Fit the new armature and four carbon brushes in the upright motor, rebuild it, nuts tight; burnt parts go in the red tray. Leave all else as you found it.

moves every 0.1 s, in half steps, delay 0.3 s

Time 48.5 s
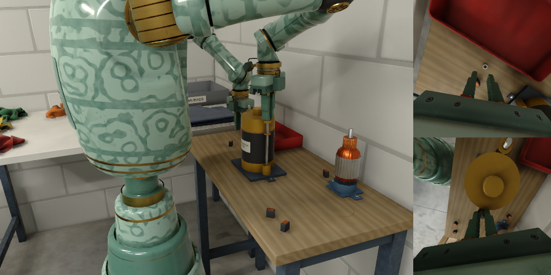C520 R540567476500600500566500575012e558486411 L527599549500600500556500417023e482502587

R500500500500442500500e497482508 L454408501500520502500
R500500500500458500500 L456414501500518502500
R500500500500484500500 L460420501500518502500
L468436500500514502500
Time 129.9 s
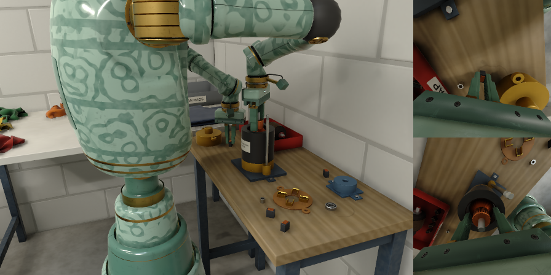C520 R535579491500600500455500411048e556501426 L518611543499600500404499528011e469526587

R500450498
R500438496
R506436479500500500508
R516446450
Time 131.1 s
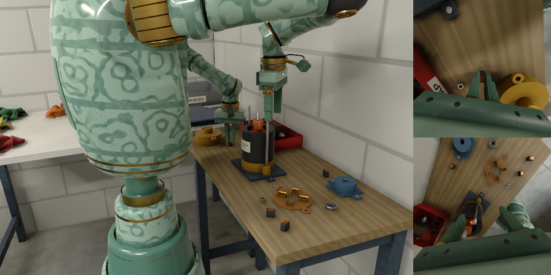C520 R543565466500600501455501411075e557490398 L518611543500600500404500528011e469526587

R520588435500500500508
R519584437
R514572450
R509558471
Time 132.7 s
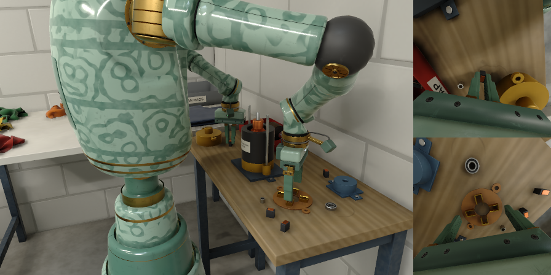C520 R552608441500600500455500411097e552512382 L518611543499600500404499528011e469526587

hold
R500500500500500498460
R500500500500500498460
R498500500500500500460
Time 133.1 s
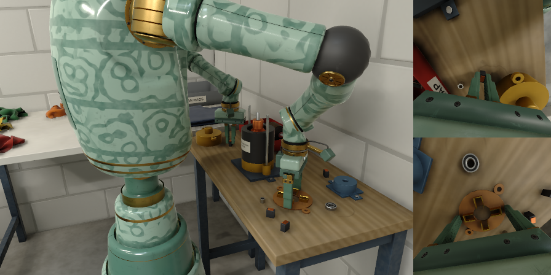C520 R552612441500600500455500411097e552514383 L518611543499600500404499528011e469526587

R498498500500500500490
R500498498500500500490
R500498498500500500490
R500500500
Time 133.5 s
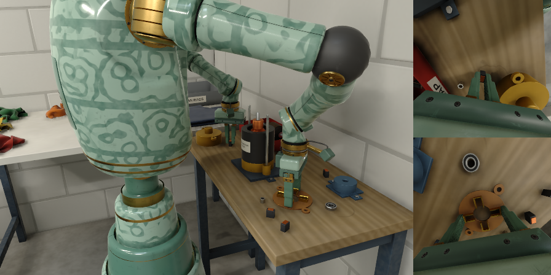C520 R552613441500600500455500411081e552515383 L518611543499600500404499528011e469526587

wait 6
R500500500
hold
hold
R500476502
R498450504
R495422513
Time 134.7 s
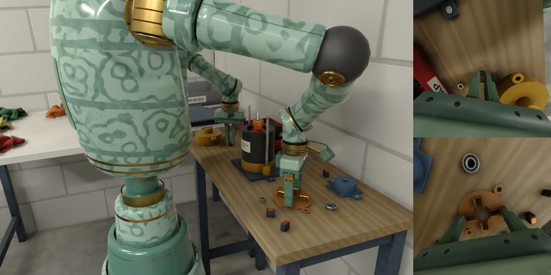C520 R552613441500600500455500411081e552515383 L518611543500600500404500528011e469526587

R492404519
R491394525
R489390529
R489390529
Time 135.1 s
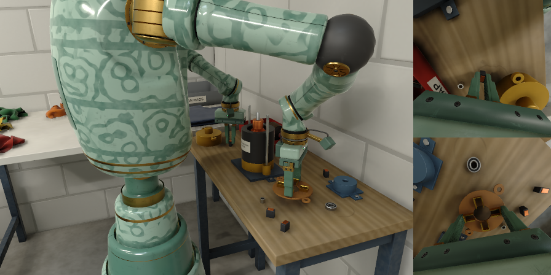C520 R552603443501600500455500411081e553509382 L518611543499600500404499528011e469526587

R490390531
R488392536500502502500
R485398542
R479418563500500500500
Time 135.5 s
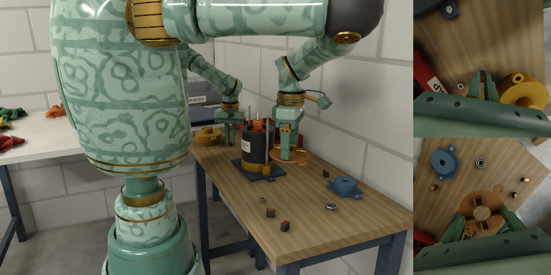C520 R550579448501600500455500411081e554496382 L518611543499600500404499528011e469526587

R472444584
R466472599
R464490605
R464500601
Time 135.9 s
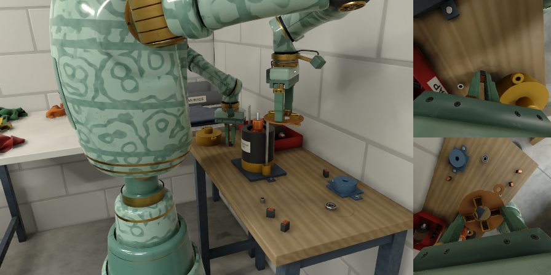C520 R546558458500600500455500411081e555485389 L518611543499600500404499528011e469526587

R467504595
R474510572
R485518544
R494524521
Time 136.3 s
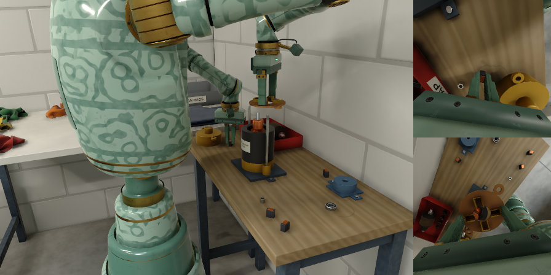C520 R539555480500600499455499411081e557484412 L518611543499600500404499528011e469526587

R498524504
R498514498
R500504498
hold
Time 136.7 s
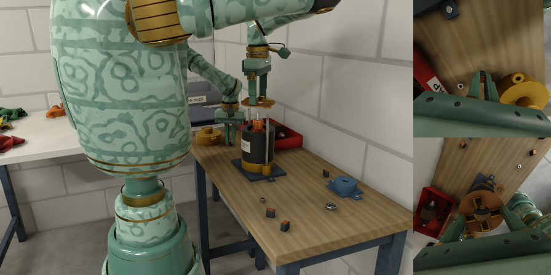C520 R535558491500600500455499411081e556487424 L518611543500600500404500528011e469526587

hold
R502502500
R502504498
R502508498
R500510500
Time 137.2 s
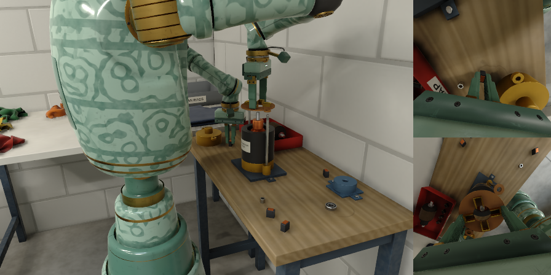C520 R535560491500600500455500411081e556488424 L518611543499600500404500528011e469526587

R498510500
R498510498
hold
R500502500
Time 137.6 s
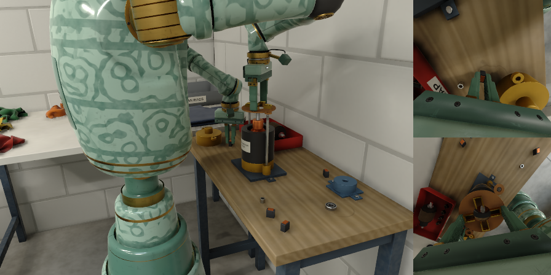C520 R536562491500600500455500411081e556489424 L518611543499600500404499528011e469526587

hold
hold
R500514498502500498500
R500530498
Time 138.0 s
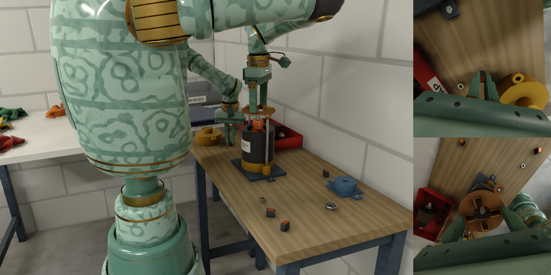C520 R536564491500600500455500411081e556490424 L518611543499600500404499528011e469526587

R500540500500500500500
R500540500
R500536500
R500532498
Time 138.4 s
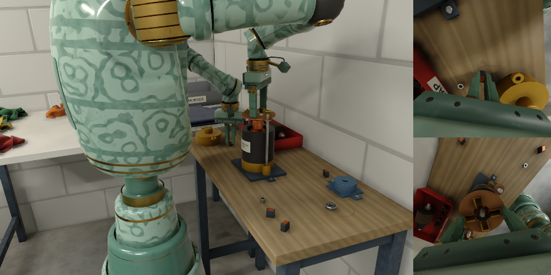C520 R536568491500600500455501411081e556492424 L518611543499600500404500528011e469526587

R500526498
R500520500
R500510500
hold
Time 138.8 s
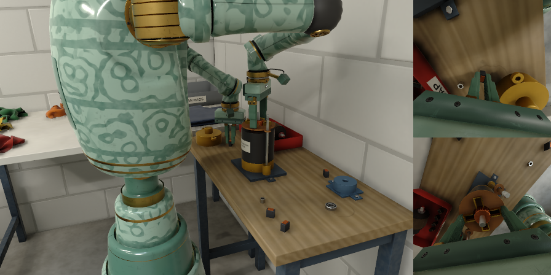C520 R536576491500600500455500411081e556497425 L518611543500600500404500528011e469526587

hold
R500504500502500500512
hold
hold
hold
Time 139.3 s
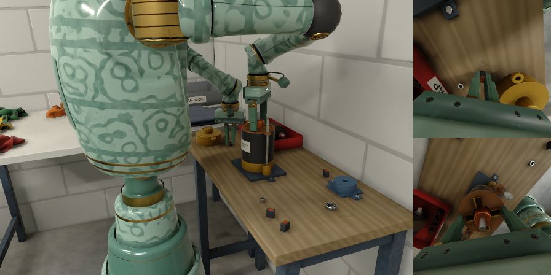C520 R536578491500600500455500411081e556499426 L518611543500600500404500528011e469526587

R498492498 L500488500
R498478498 L502470498
R499460494498504500500 L507448487500502500500
R500444484500512500500 L513430472500504500500
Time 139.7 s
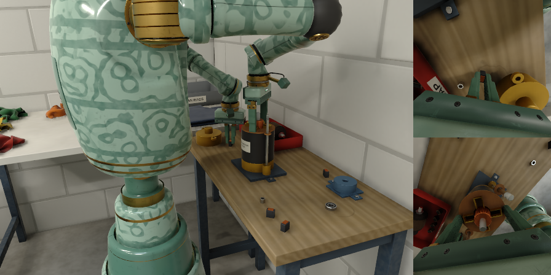C520 R536578491500600501455501411093e556499425 L518611543499600500404500528011e469526587

R501440460500526500490 L519420459500506500500
R502444431500544500500 L522416449500506500500
R504454413500558500491 L526416445500506500500
R503466405500564500500 L526416445500506502500
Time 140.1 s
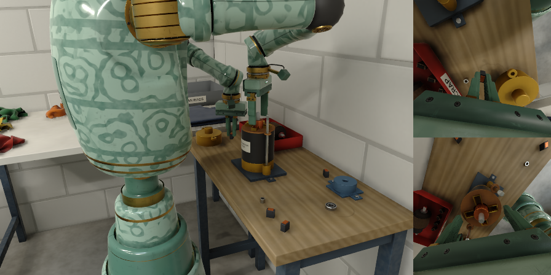C520 R536570489500600500451500413093e557494423 L519601540500600500404500530011e471522588

R503492405500564500493 L526416447500506502500
R503524407498560500500 L526418447500506500500
R501548409498558500492 L526418447500506500500
R501558411500558500500 L526416447500508500500
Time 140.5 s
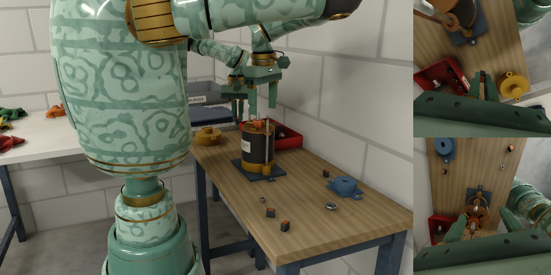C520 R536560472500600501421501438074e558489405 L525583529500600500406500534011e481514585

R501560409500560500492 L529426440500508500500
R501560409498558500500 L532444430500508500500
R503560411498558500492 L533474426500508500500
R501560411500558500500 L534504427500508500500
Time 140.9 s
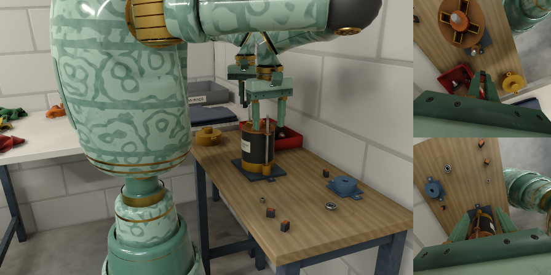C520 R537569452500600501402500479059e555496384 L531564517500600500408500539011e493503578

R501558411500558498493 L528532444498508500500
R501558411498558498500 L514552468
R502558413498558498491 L505558487
R502556419500556500500 L502550498
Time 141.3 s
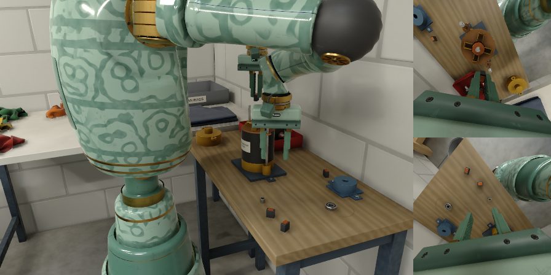C520 R538582433500600501403500524043e545504364 L538558502499600501410499544011e504498565

R500552436500542500500 L500532500
R499546460500524498500 L498514500
R500532484500510498500
R500514496
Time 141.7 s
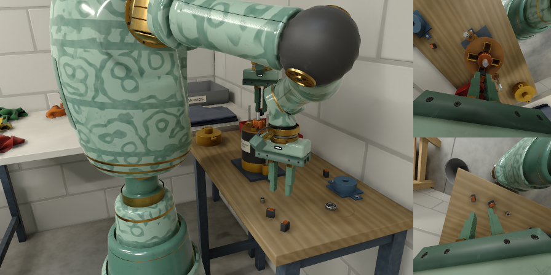C520 R539595414500600500423500563027e531508350 L540569497499600500411500546011e506506561

hold
R500498500500500500500
hold
hold
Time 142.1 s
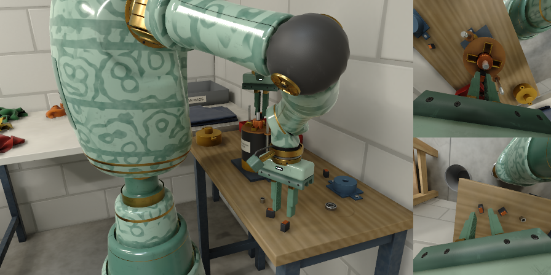C520 R539602409500600500430500572027e529510348 L540571497500600500411500546011e506508561

hold
R502516500500496500500 L500500498
R504532500500494500500 L500504498
R504538500500496500500e514512516 L500508498
R502534500 L500508500
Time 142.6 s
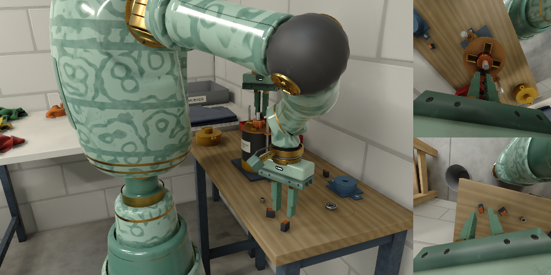C520 R539602409500600500430500572027e529510348 L540571497500600500411500546011e506508561

R500522500 L500508500
R498512500 L498510500
hold
hold
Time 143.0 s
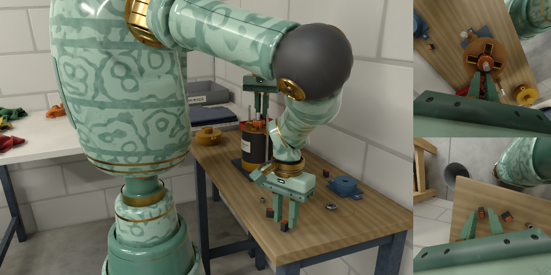C520 R540610409500600500428500570027e531512351 L540573497500600500411500546011e506508560

hold
R498500498500500500473
hold
R500498500
hold
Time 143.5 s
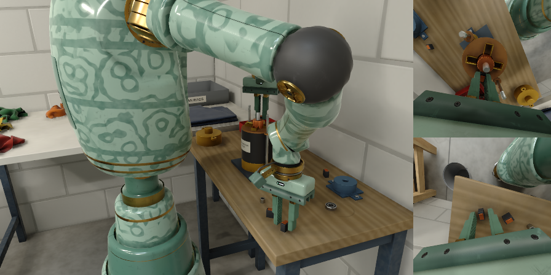C520 R540611409500600500428500570027e532513351 L540574497500600500411500546011e506509560

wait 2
L500502500
L500506500
L500508500
L500506500500498500511
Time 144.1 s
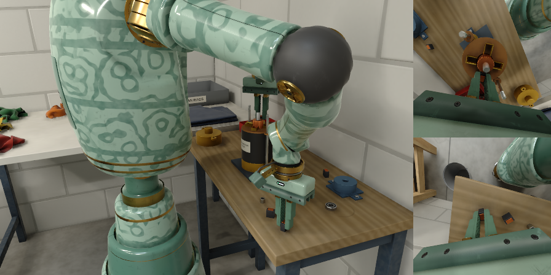C520 R540611409500600500428500570011e531513351 L540574497500600500411500546011e506509560

hold
hold
hold
R498496500 L498496500
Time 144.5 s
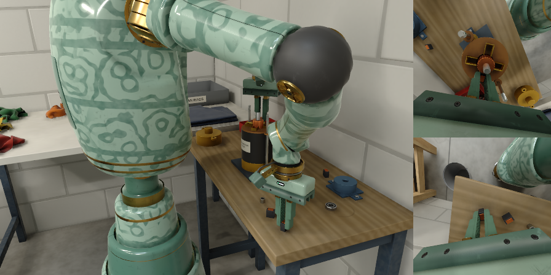C520 R540611409500600500428500570011e531513351 L540575497499600500411500545021e506510560

R498476504 L498484500
R498454514500498500500 L498468500
R495438543500496500500 L496450502
R492432571500492500500 L493440509500496500500
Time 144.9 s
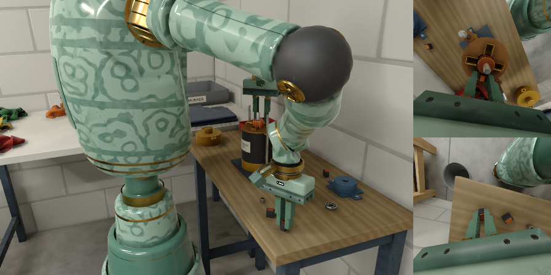C520 R540610409500600500428500570011e531513351 L540575497499600500411500545022e506510560

R492432586500490500500 L483446526500476500500
R491432592500490500500e558492566 L471460542502450500507
R489432594500490500500 L458478555502432500500
R489432594500488500500 L451494564500424502504
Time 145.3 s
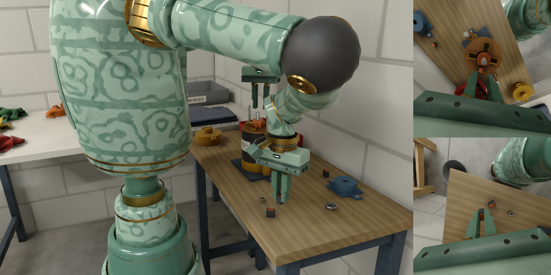C520 R539597420501600500425500567011e534511353 L539564498500600500409500542022e506503562

R489432594500488500500 L450512570500420502500
R489434594500490500500 L448526571500420502504
R489434594500490502500 L448536571500422502500
R491434594500490502500 L448542569500422502504
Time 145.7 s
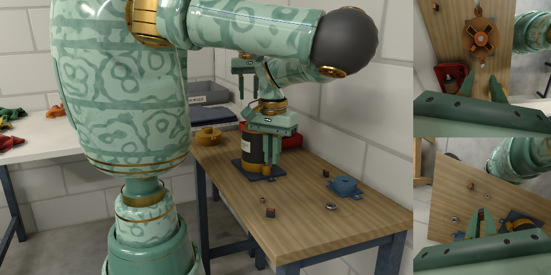C520 R537582440501600500420500560011e547508369 L530560511500600500400500492033e498495573

R491432594500490500500 L448546569502420500500
R489438594500490500500 L450546568502422500504
R487460596500488500500 L448546569500422502500
R489488594502488500500 L448546569500420502505
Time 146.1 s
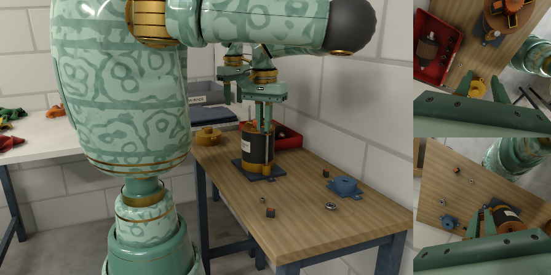C520 R534568460500600500416500554011e556503390 L519569526500600500422500437041e485496585

R492520571502492500500 L448546569502420500500
R495544541502496500500 L450544568502422500504
R498550516 L451542564500424502500
R500542502 L457542560500430502500
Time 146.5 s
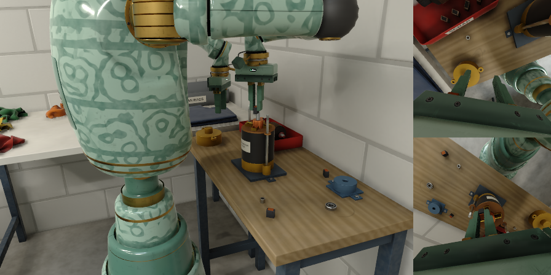C520 R532561480500600499411500546011e558499412 L508579542500600500472500404050e468500594

R500522498 L471540540502454500500
L484536520502478500500
L493522507500492500500
L498508502
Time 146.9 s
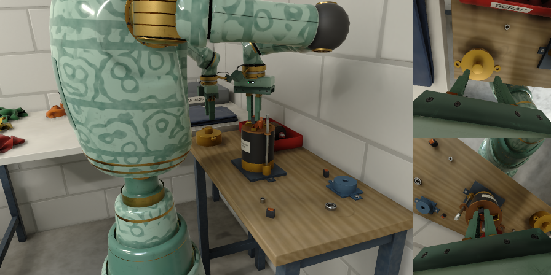C520 R532571484500600500411500545011e557505417 L498589555500600500525500403054e450503598

L500500500
R500500500
hold
hold
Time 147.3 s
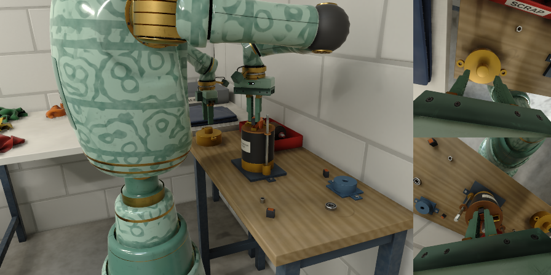C520 R532571484500600500411500545011e557505417 L497593557500600500531500405054e448505598

L502498500
hold
hold
L500500498
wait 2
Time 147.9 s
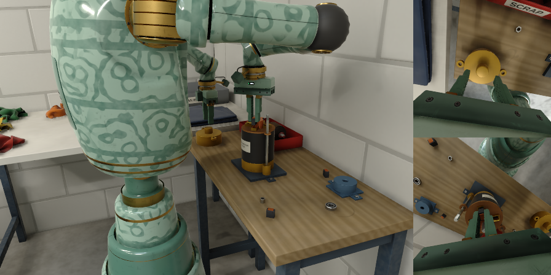C520 R532571484500600500411500545011e557505417 L497593557500600500531500405054e448505598

R502502502 L498520500
R504504503 L498542500
R504506502 L498548498
R502506500 L498540498
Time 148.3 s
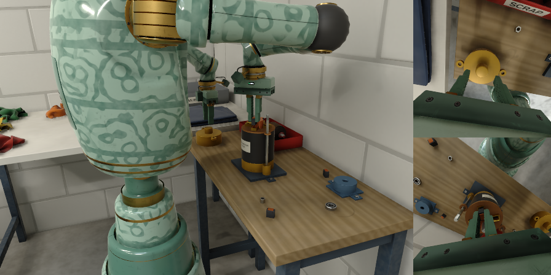C520 R532571484500600500411500545011e557505417 L497593557500600500531500405054e448505598

R500508500 L498526500
R500510500 L500512500
hold
R500502500
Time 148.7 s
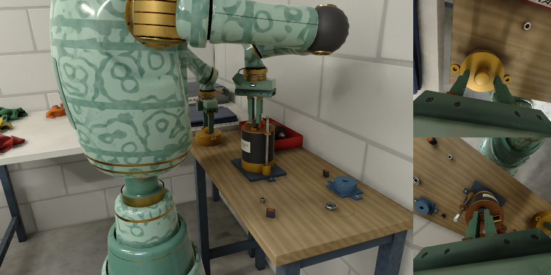C520 R533572484500600500411500546011e557506417 L497603557500600500531500405054e451509597

L500500500500500500460
L500500500500500500460
L500500500500500500460
L498498500500500500490
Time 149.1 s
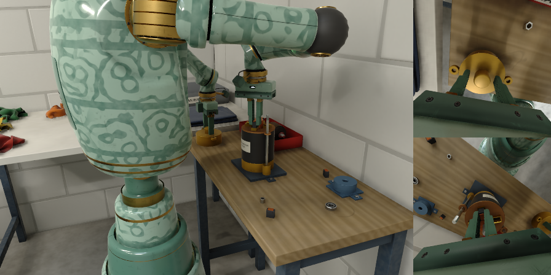C520 R533574484500600500411500545011e557507417 L497604557500600500531500405054e451510597

L498498500500500500490
L500498498500500500490
hold
hold
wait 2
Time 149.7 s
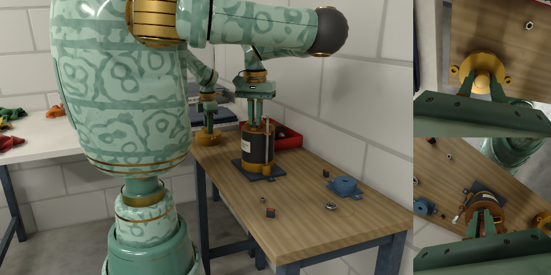C520 R533574484500600500411500546011e557507417 L497604557500600500531500405033e451510597

hold
R500502500
R500504500
R500506500
R500508500500498498511
hold
R498502500500500500500
hold
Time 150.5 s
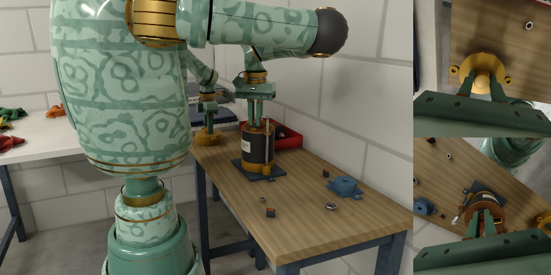C520 R533574484500600500411500545011e557507417 L497604557500600500531500405033e452510597

R500496500
R500482500
R500468498
R500450496
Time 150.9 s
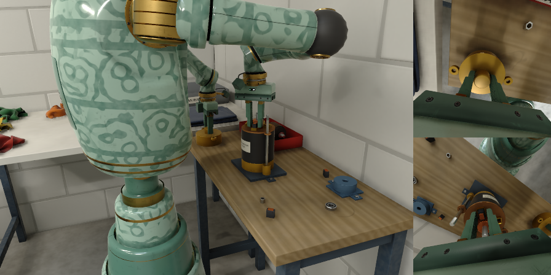C520 R532575485500600500411500545022e557508418 L497604557500600500531500405033e451510597

R499440490500496500500
R500444468500478500500
R499458444500456502505
R501486421498440502500
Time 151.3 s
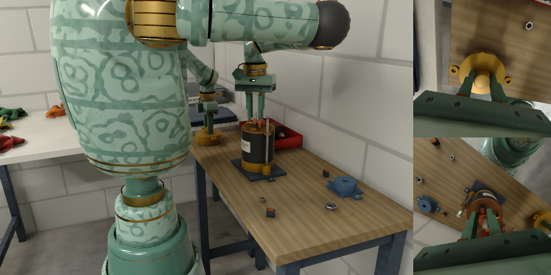C520 R533567484501600500411500545022e557503417 L497604557500600500531500405033e451510597

R501514411498432500500
R501540411498432500500
R500556415498436502500
R500564417498438502500
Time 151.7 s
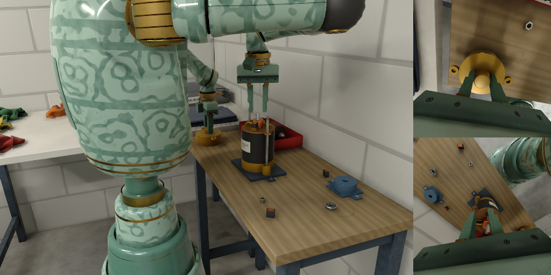C520 R533561471500600500401500511027e558495406 L497604557500600500531500405033e452510597

R500564419500440500500
R500564419500440500500
R500564417498440500500
R500564417498440500500
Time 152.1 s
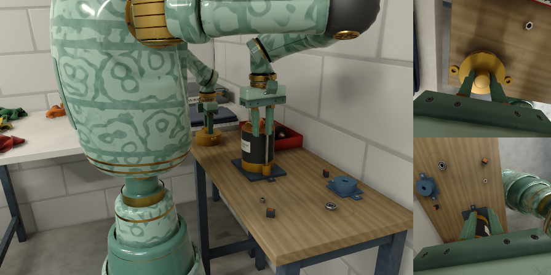C520 R533573453500600500407500463027e556497389 L497604557500600500531500405033e451510597

R500562419498440500500
R499562424498442502500e466522438
R500558432500448502500e458536437
R500552452500464500500e469534459
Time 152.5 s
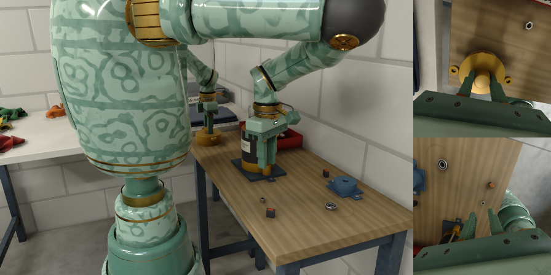C520 R533588435500600500433500426027e551499375 L497604557500600500531500405033e451510597

R499540476500482498500e484528486
R499522492
hold
hold
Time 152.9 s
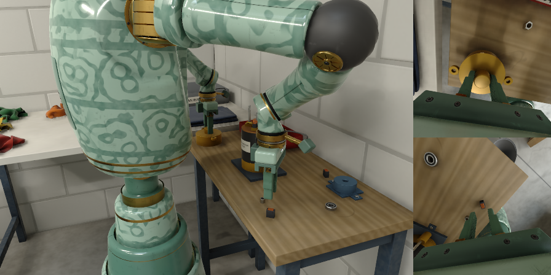C520 R534600423500600500460500408027e543505363 L497604556500600500531500405033e452510597

hold
hold
R502516502500512500500
R504532502500520500500
R502538500500514500500
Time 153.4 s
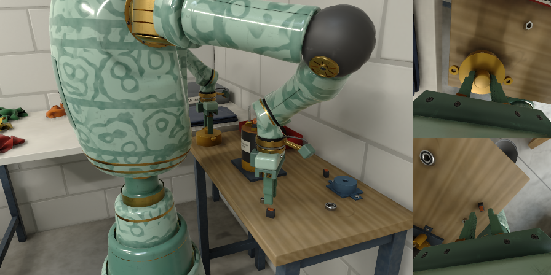C520 R534602422501600500461501408027e543507362 L497604557500600500531500405033e452510597

R500536498500506500500
R500524500
R500512500
hold
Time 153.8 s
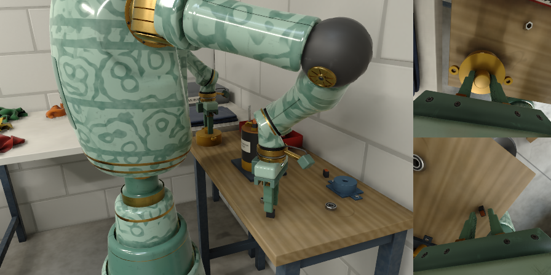C520 R534609422500600500452500412027e543511364 L497604557500600500531500405033e452510597

hold
R500498500500500500473
hold
hold
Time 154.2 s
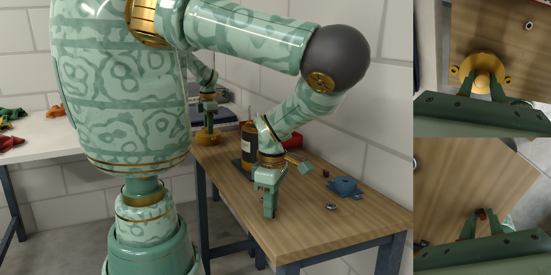C520 R534611422500600500452500412027e543513365 L497604557500600500531500405033e452510597

hold
hold
hold
R498478504
